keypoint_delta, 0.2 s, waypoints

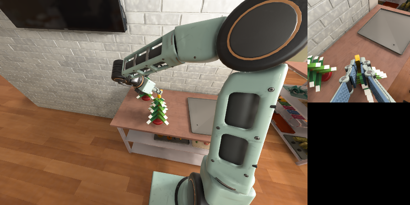R 28 387 478, 52 71 47, 67 -1 -74, 10. Base. Camera 688, 0 71 71, 100 0 0

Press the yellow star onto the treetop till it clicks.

R498500501506500492492501507 B500500500
